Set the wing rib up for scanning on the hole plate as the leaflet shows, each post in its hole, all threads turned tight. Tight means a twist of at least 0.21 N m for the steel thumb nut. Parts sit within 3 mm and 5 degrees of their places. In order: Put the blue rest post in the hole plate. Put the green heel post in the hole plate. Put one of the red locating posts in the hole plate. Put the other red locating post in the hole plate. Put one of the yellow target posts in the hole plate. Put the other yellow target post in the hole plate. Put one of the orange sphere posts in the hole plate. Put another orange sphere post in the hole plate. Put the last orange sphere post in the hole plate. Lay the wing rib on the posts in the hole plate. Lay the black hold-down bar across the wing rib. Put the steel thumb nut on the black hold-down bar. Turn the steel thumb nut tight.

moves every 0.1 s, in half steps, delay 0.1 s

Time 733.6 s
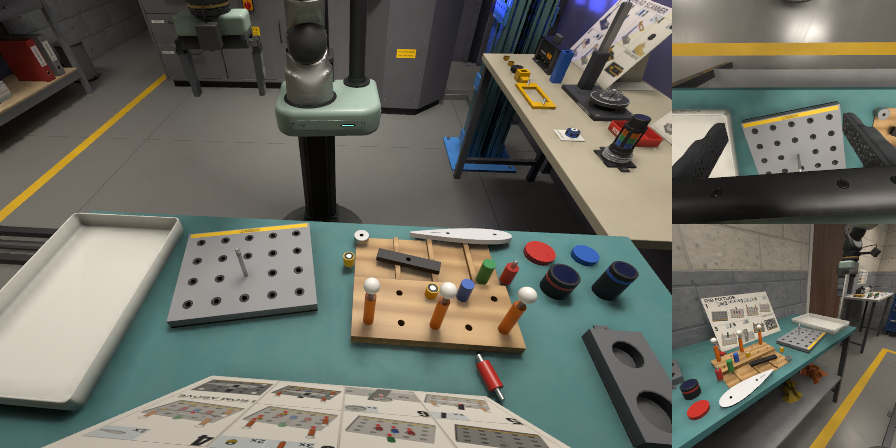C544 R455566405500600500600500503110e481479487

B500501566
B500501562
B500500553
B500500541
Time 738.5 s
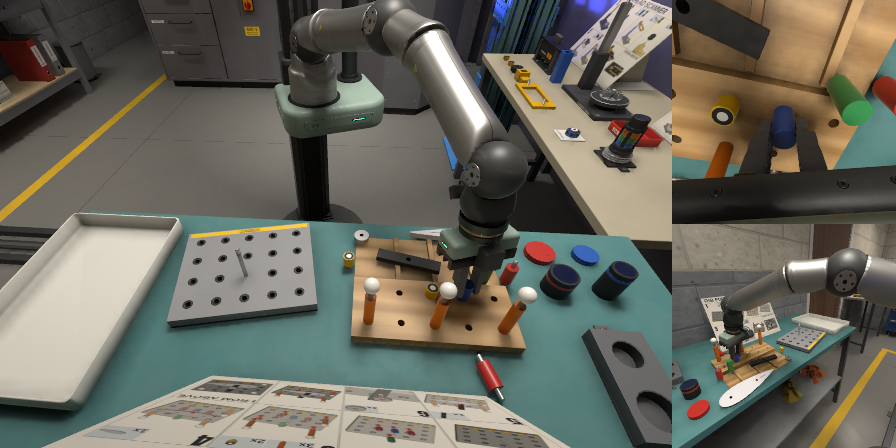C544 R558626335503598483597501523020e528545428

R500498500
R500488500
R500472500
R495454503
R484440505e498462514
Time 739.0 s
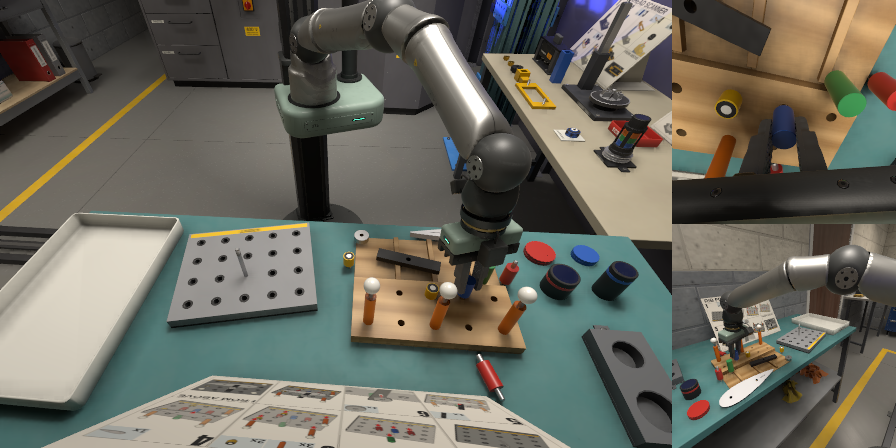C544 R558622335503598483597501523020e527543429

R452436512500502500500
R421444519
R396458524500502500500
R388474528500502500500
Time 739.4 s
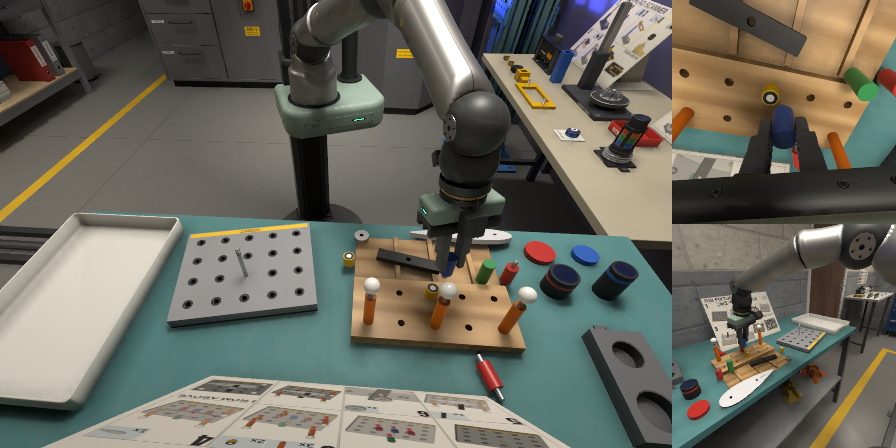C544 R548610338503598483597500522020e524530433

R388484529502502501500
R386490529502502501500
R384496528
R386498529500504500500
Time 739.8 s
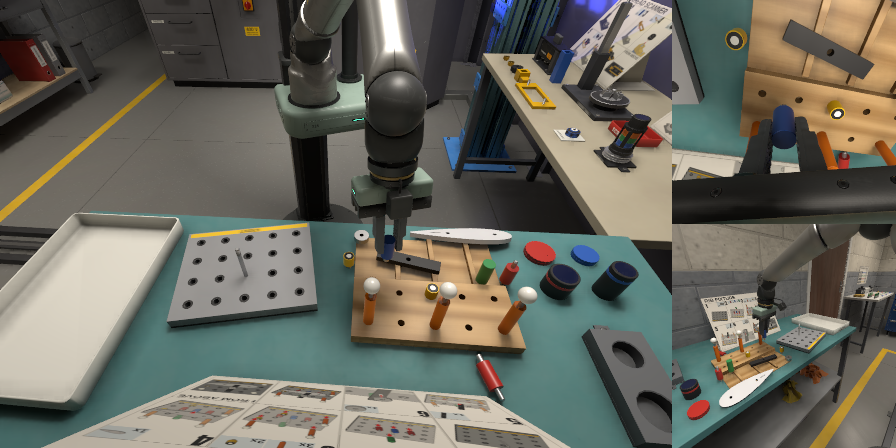C544 R520606345504598483598500521020e513515438

R386502529
R386506529
R385508526502502501500
R387512527501504503500e457484503
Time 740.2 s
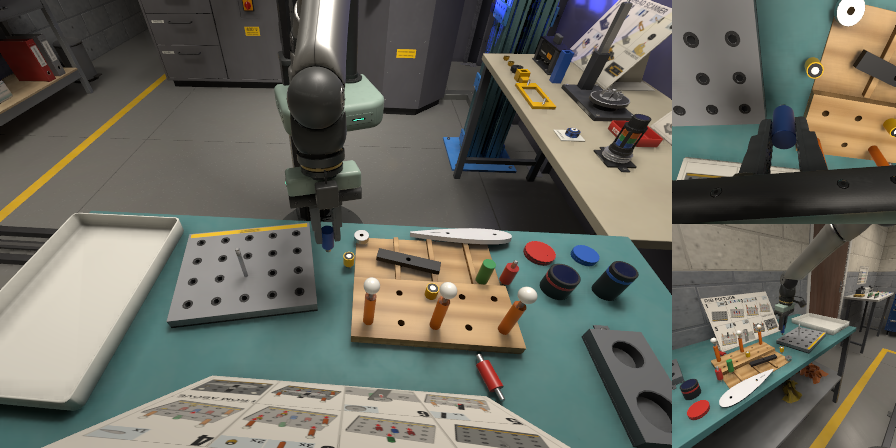C544 R495607351503598483598500519020e501507441

R386514529e457488503
R388518529500502500500e449492501
R393522527
R407524521500502500500
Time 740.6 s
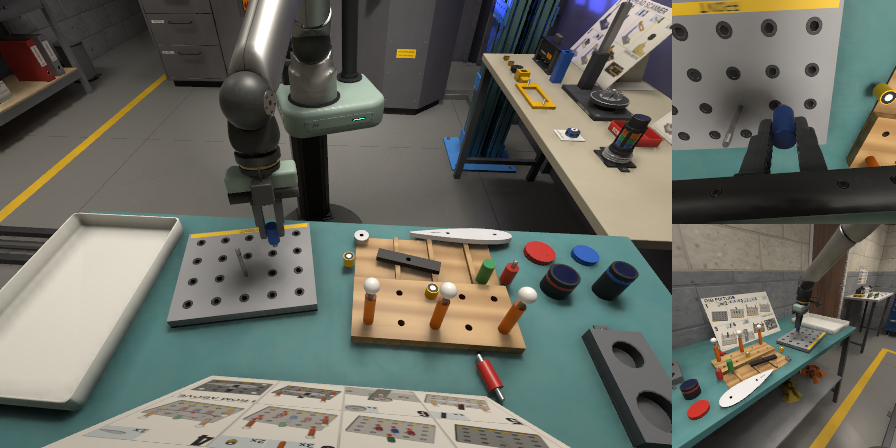C544 R470610357503599483599500517020e491505441

R434528517
R457526511
R479516506
hold
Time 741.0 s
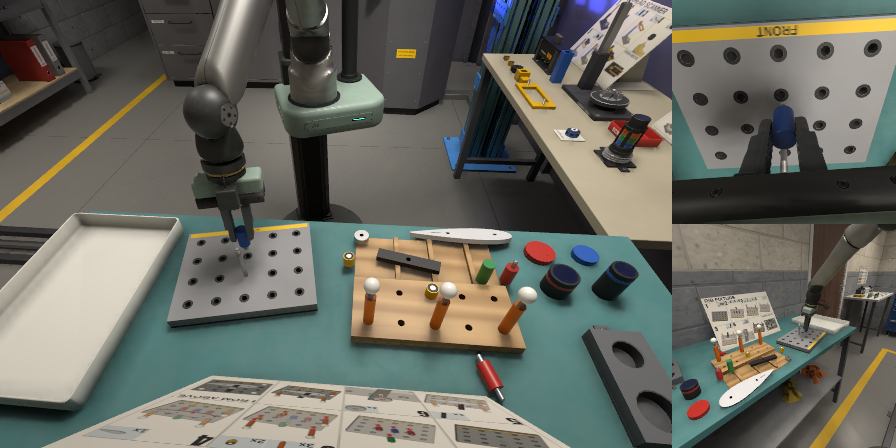C544 R456616360502599483599500517020e482506439

hold
hold
R500516500
R500530500
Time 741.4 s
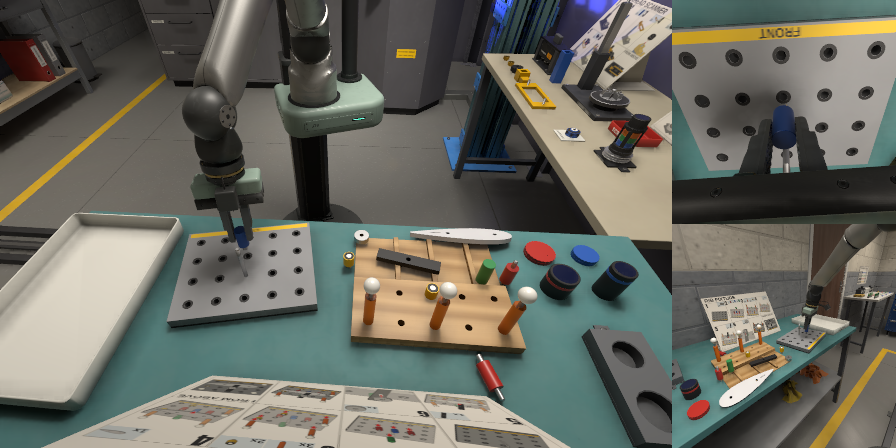C544 R456616360502599483599501517020e482506439

R500528500
R499518502
R500514500
R500516500
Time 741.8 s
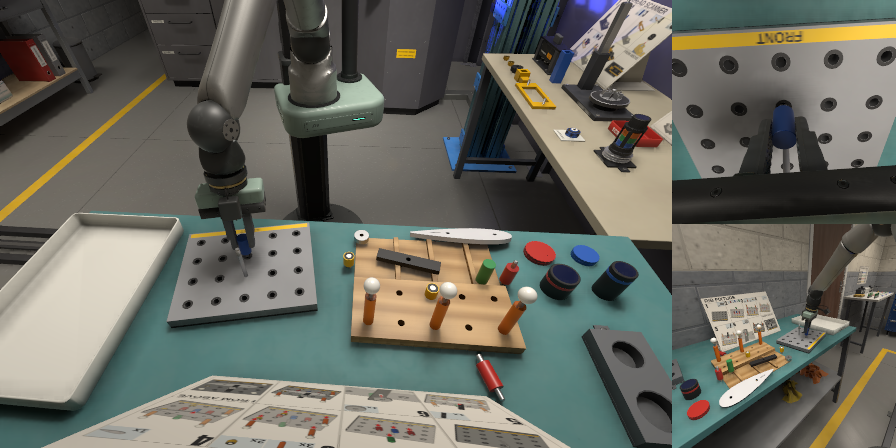C544 R456622360502599483599500516020e481509437

R500516500
R500514500
R500508500
hold
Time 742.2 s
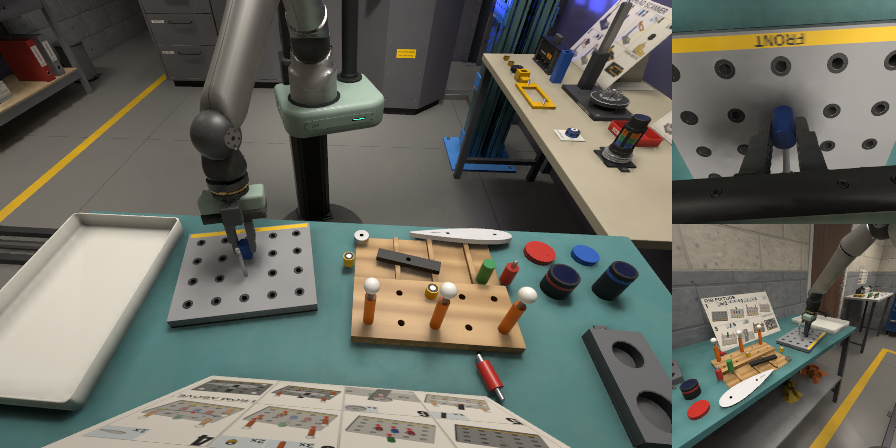C544 R456625360502599483599500516020e481510436

hold
R500502500500502500514
hold
hold
hold
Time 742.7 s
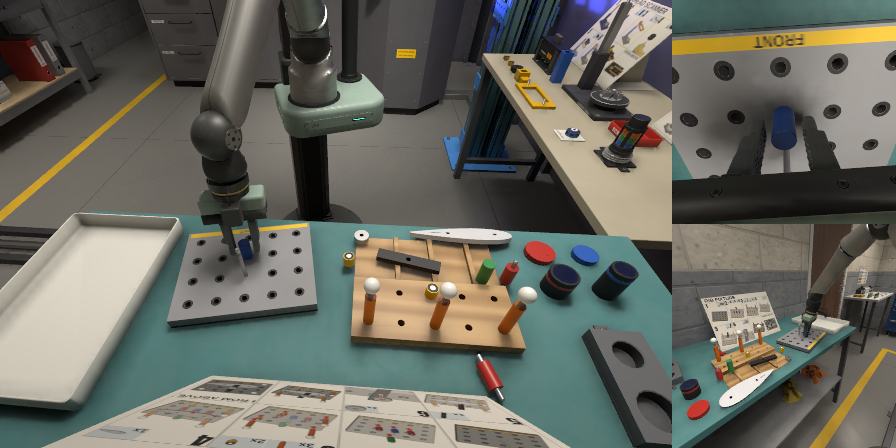C544 R456625360502599483599500516034e481510435

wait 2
R500474500500500500504
R503450499
R515442499
R535450494
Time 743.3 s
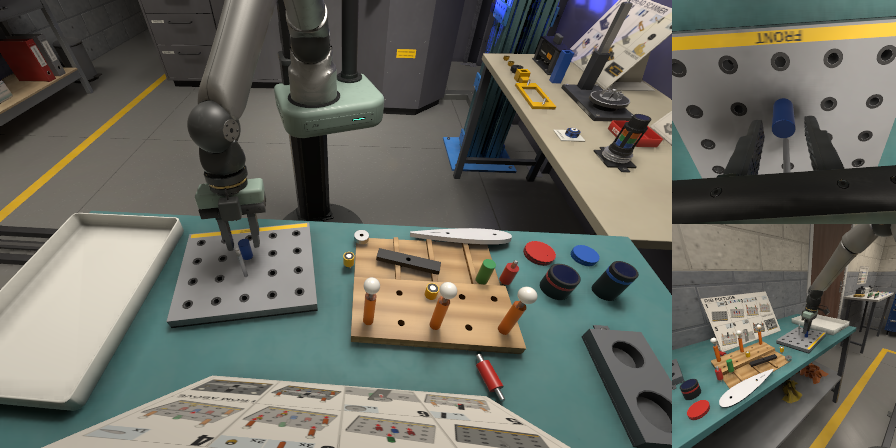C544 R456622360502599483599500516038e481508438

R570460491503500499500
R600470488
R617480482502500501500
R621484484504500501500
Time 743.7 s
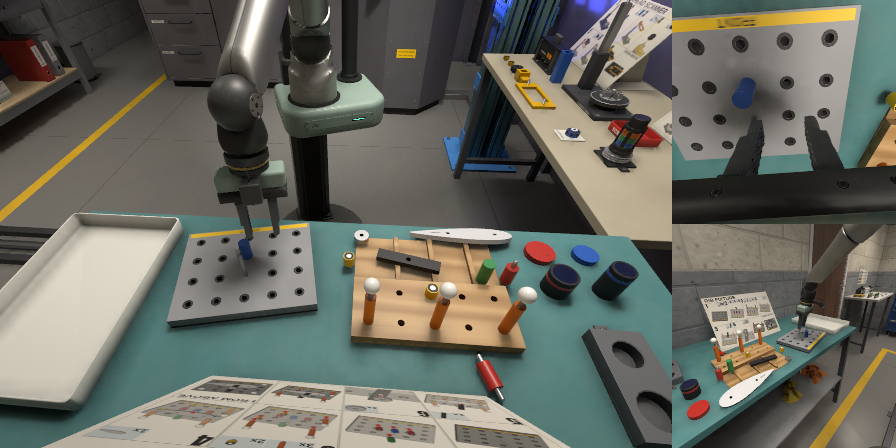C544 R471611358503599484599500516038e489504441

R621490482e567512500
R621492484
R622494484503502499500
R621496482504502499500
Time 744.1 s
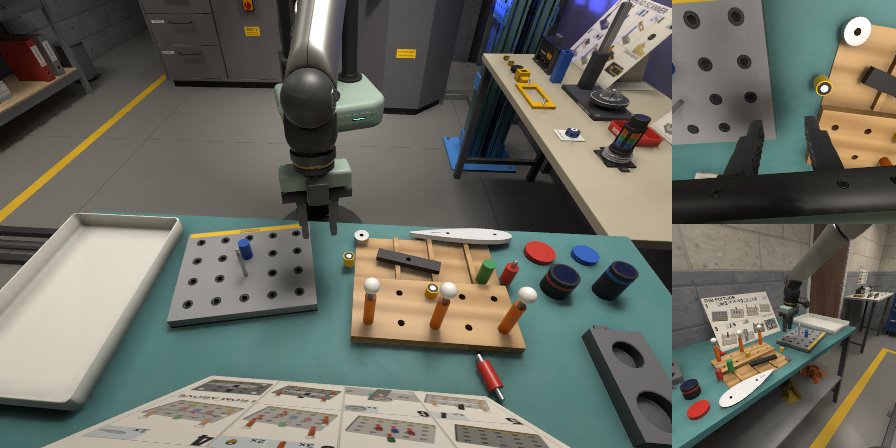C544 R497608355502599486599500516038e503506442

R621500482
R622502484502500501500
R622502484502500501500
R621504482503500499500
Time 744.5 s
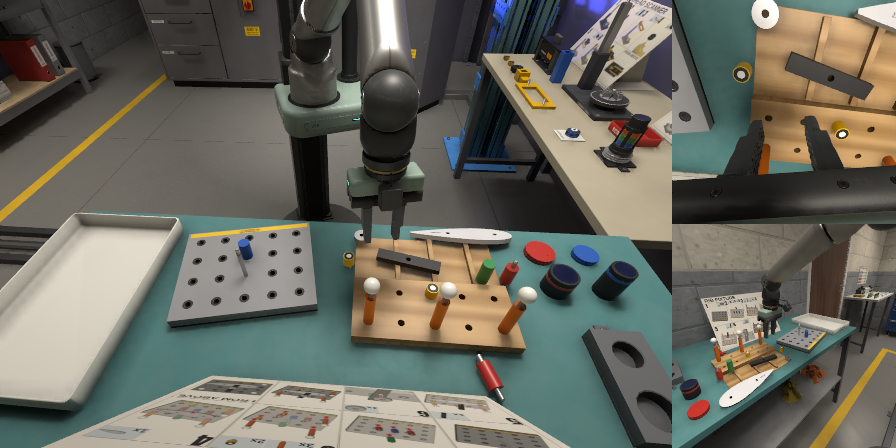C544 R524608351502599488599500514038e515513441

R621506484503500499500
R621508484
R616514484502500501500
R603518486
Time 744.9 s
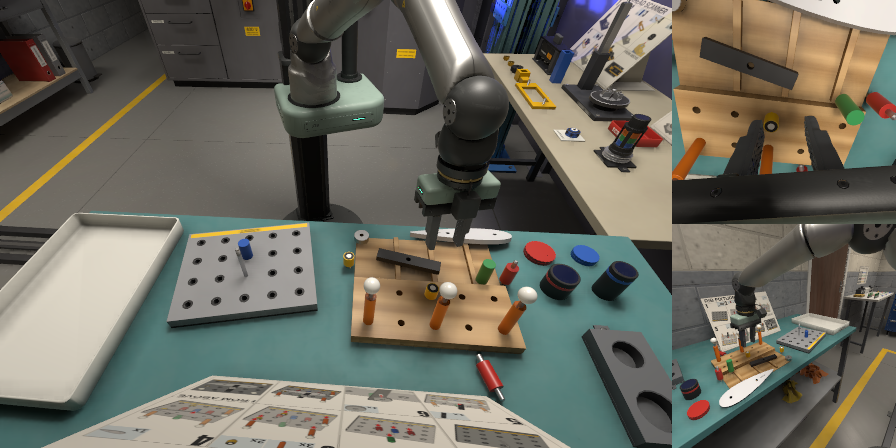C544 R551609348501599490599500514038e526525437

R577522489503502499500
R549522492
R523514495
hold
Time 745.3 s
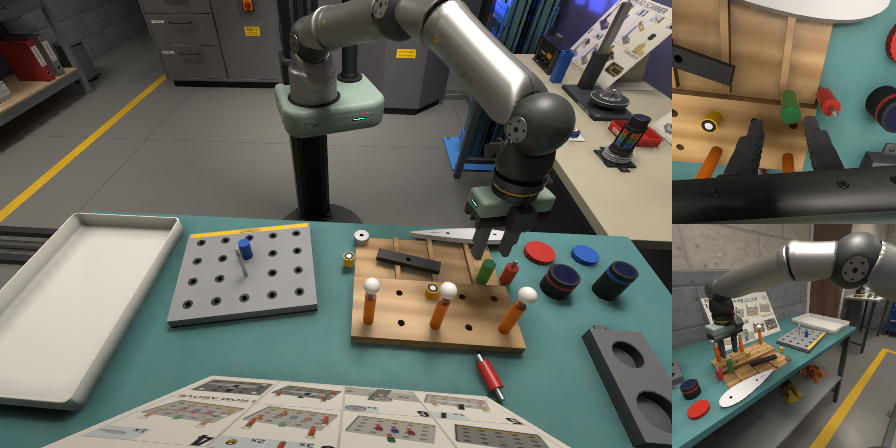C544 R568612346501600492599500513038e533541433

R500500500
hold
R500504500
R500518500
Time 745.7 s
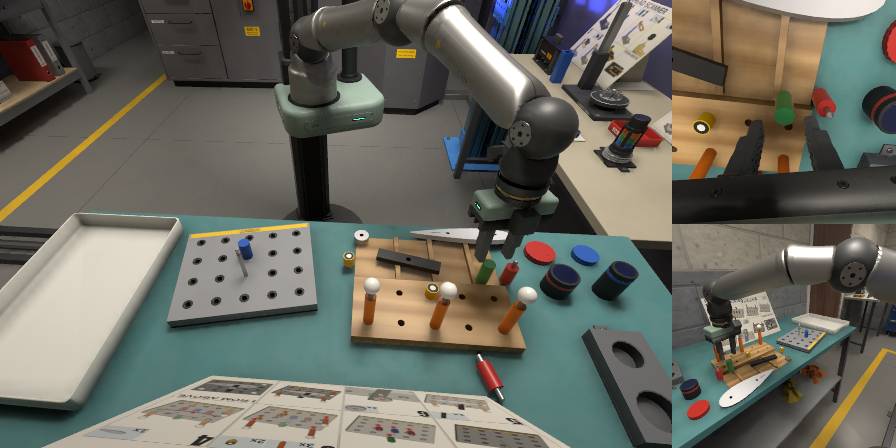C544 R570614345501600492599500513038e533541432

R501536498
R501540498499498502500
R500534500
R500526500500500500500
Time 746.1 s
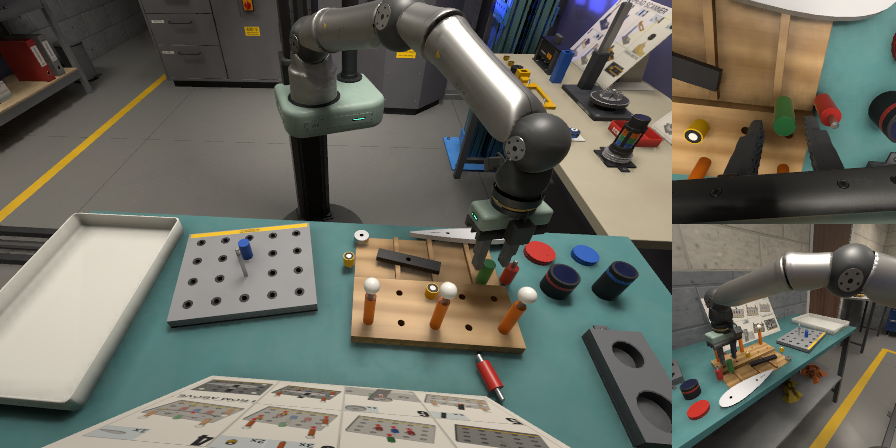C544 R570619345501600492599500514038e533544432

R500516500
R500508500
hold
hold
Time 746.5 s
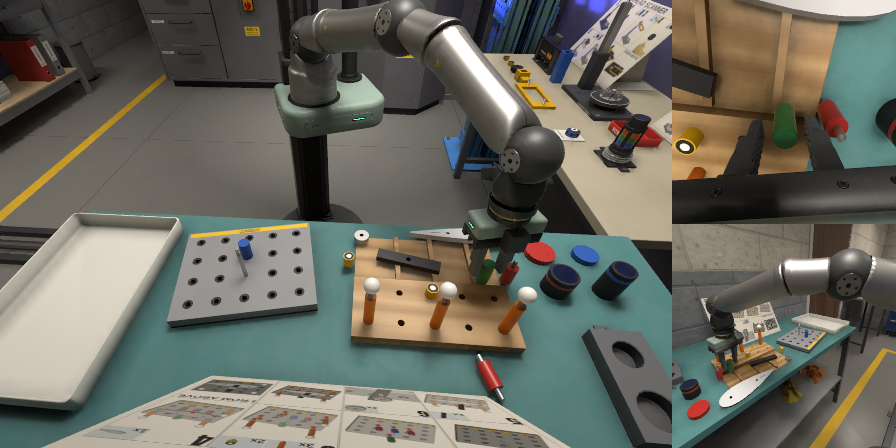C544 R570624345501600491599500514038e534546431

hold
R500500500500500500462
hold
hold
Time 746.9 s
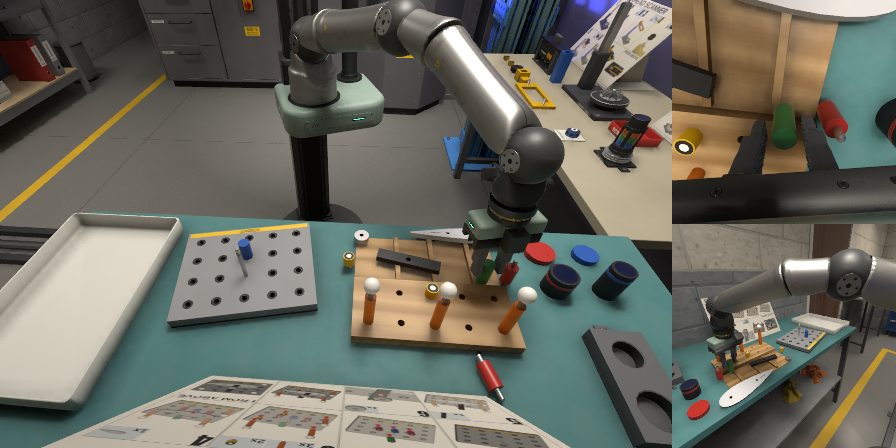C544 R570624345501600491599500514021e534546431

hold
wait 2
R498480499
R492458499
R465440497
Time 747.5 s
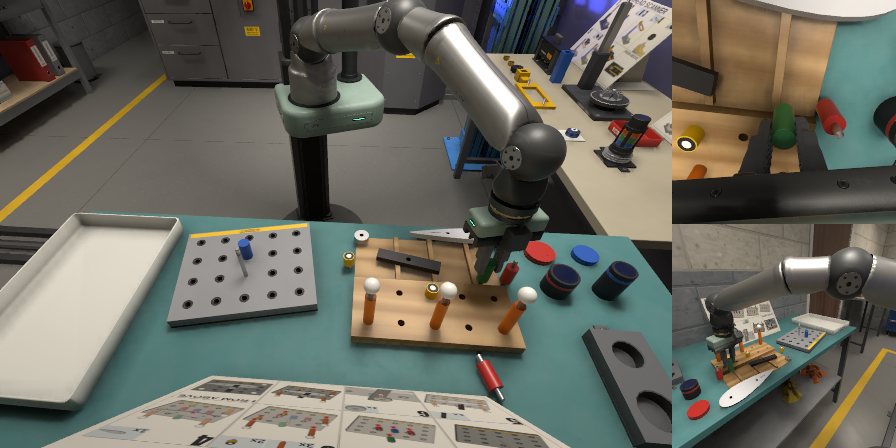C544 R570621345501600491599500514020e534545431

R434436496500502500500e477438512
R408440492e467434513
R396452492500502500500
R388464490500504500500
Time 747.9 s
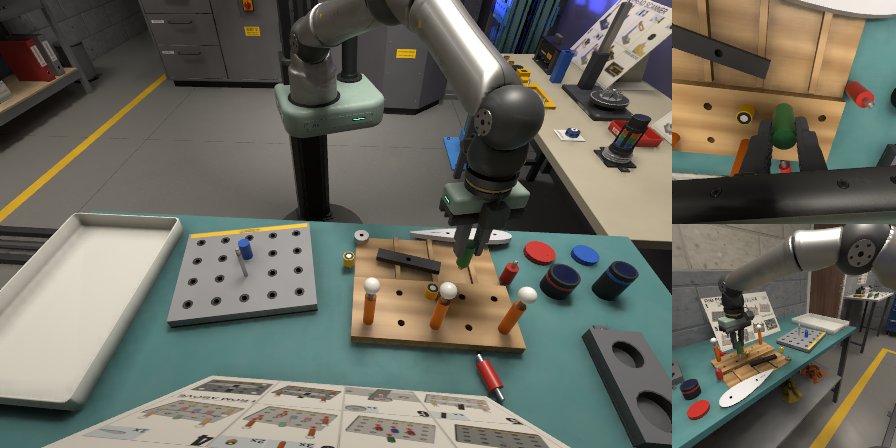C544 R554608344501600491599500513020e528533434

R385472491500504500500
R383480490
R383484490499504502500
R383488490
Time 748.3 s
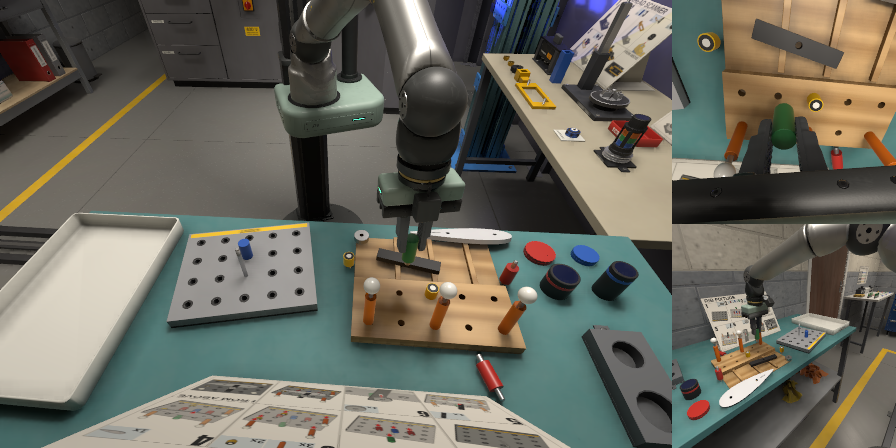C544 R528603341501600491599500511020e517523434

R383490492500504500500
R382494490
R382500490502504501500
R382504490e452508485
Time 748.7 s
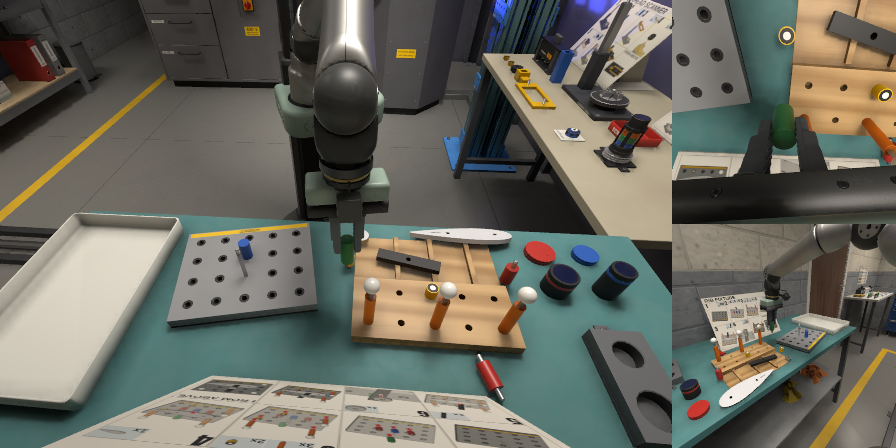C544 R506601340501600491600500508020e505518432

R383508490500504500500
R385514491
R385520491499504502500
R396530492
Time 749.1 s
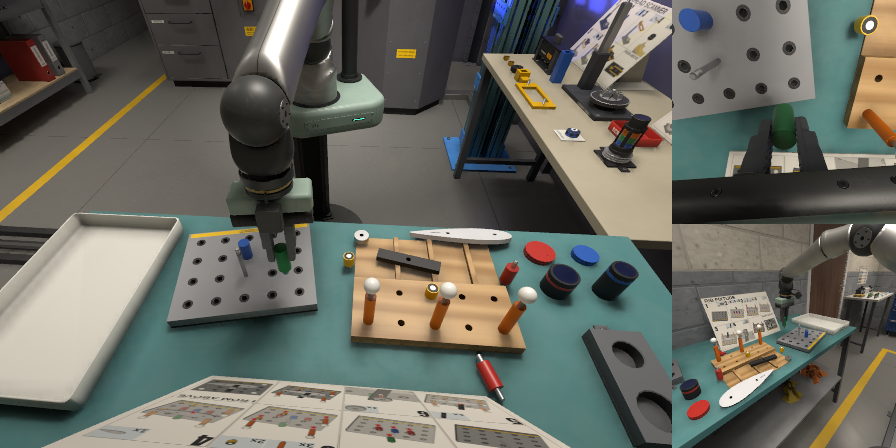C544 R477604337501600491600500505020e494521428

R410538492
R439542493498502499500
R469538499
R490522499
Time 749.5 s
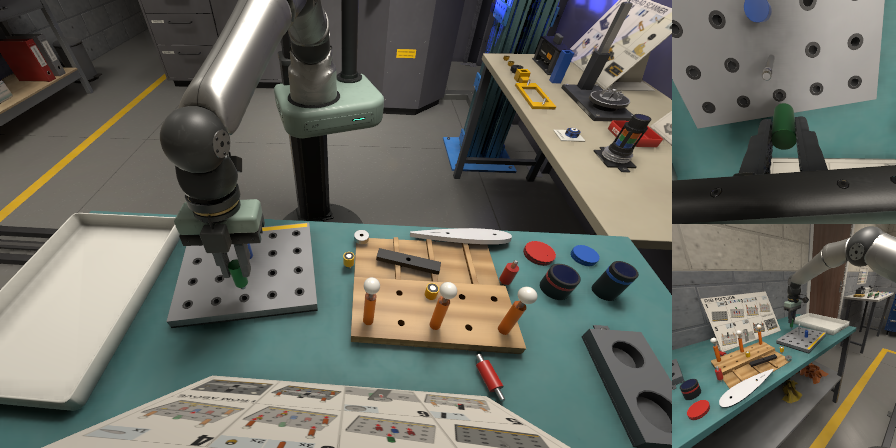C544 R461611336500600491600500504020e484527424

hold
R500500500
hold
R500502500
R500516500502500501500
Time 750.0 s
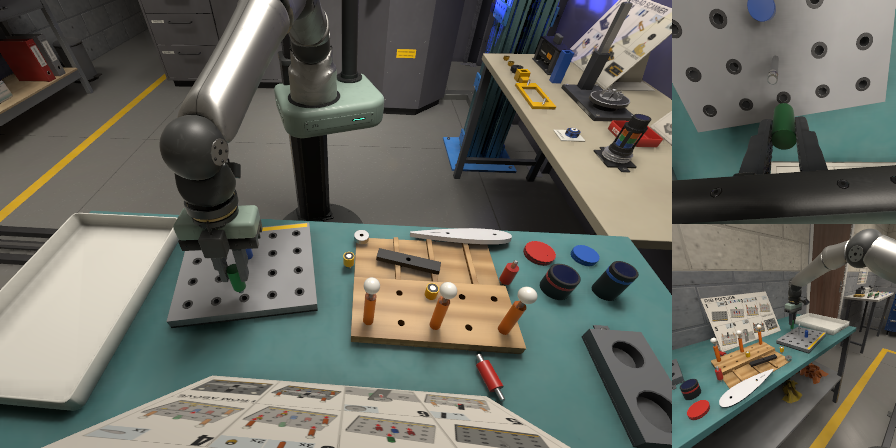C544 R459614335500600491600500503020e483528424

R501530503
R502528501
R500516500
R500514500
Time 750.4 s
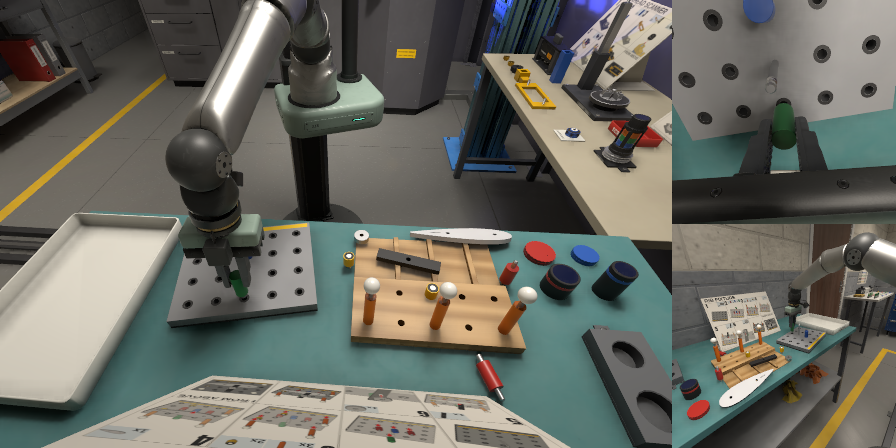C544 R460618336500600491600500503020e483530423

R500516500
R500516500
R500514500
hold
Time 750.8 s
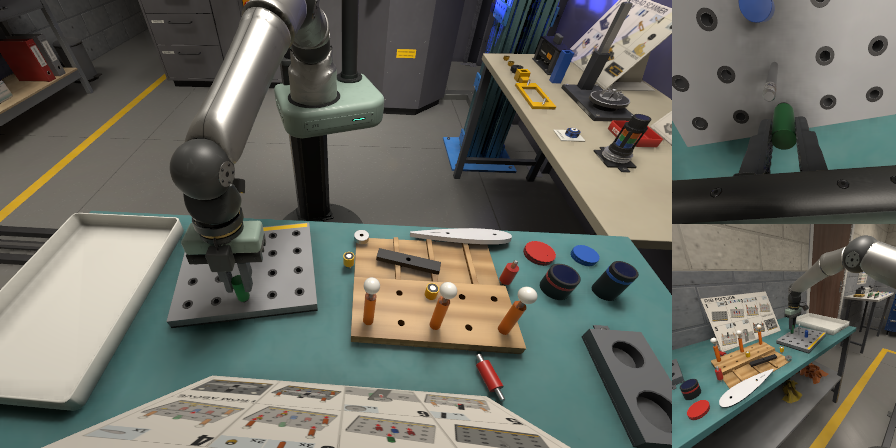C544 R459622336500600491600500503020e483531422

R500502500
hold
hold
R500502500502500501513
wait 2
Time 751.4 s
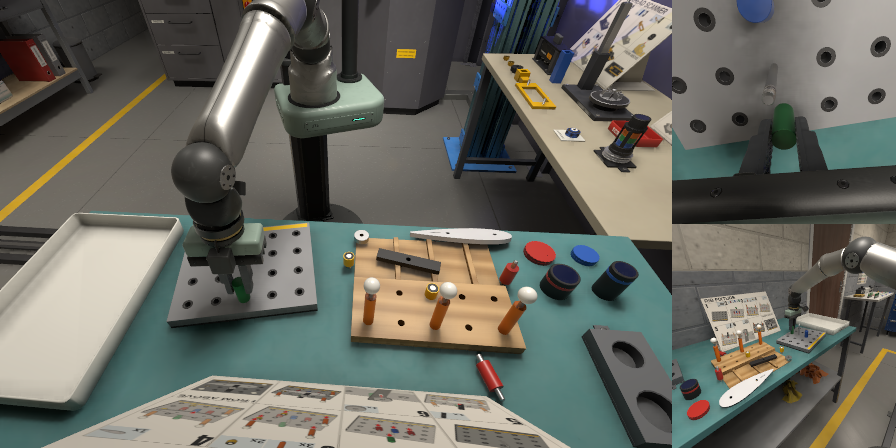C544 R460623336500600492600500503023e483532422

hold
hold
hold
R500476500498500499504
R502452501
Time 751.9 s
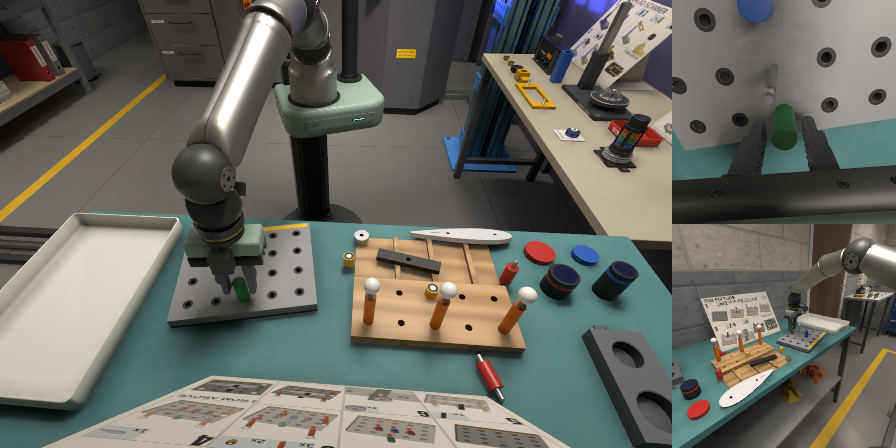C544 R459623336500600492600500503033e483532422

R514442502
R533448502500498500500
R568456505
R598466508498496499500
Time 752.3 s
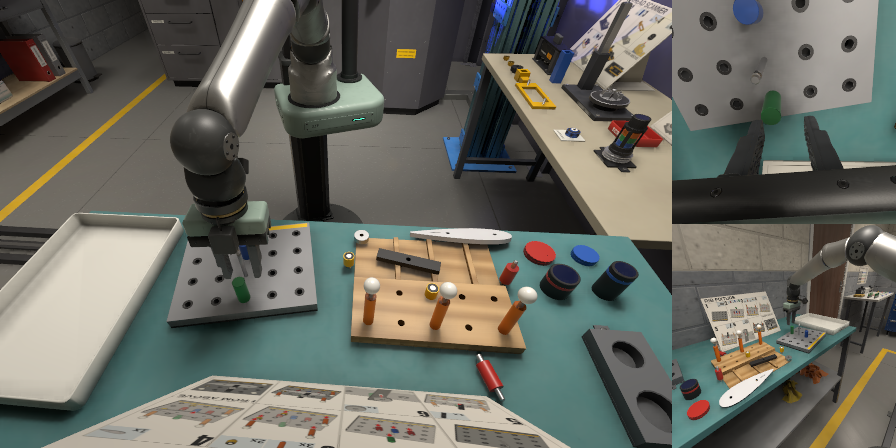C544 R465611336500600491600500504037e485526425

R617476508498494499500e564472522
R619482508498496499500e567480521
R619488508498496499500
R618490510498496499500
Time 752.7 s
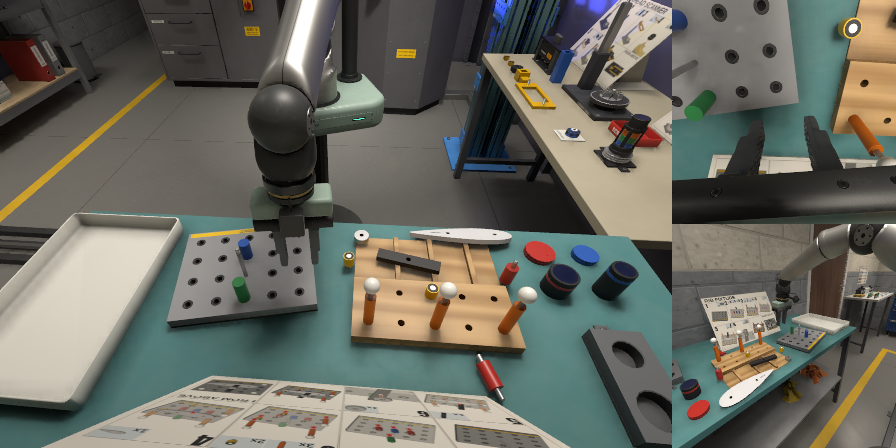C544 R490606338501599489600500507037e498520429

R620492511498496499500
R623494510498494499500
R621496509496494499500
R621500509496496499500
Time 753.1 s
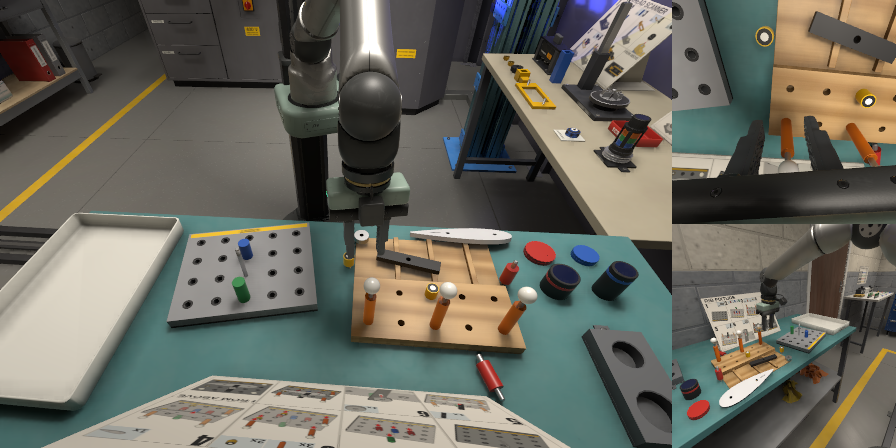C544 R517604341502599488599500511037e510519434

R621502509498496499500
R621506509498496499500
R621508509496496499500
R621510509496494499500
